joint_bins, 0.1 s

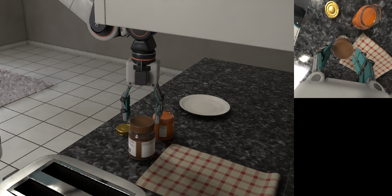R joints 34 46 123 0 90 79, 632 -401 138, 0 0 -100, 92 -38 0, 77. Torso joints 215. Camera 438 -1158 533, 24 88 -40, 97 -25 2

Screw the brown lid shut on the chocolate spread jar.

128 128 128 128 128 128 112 128
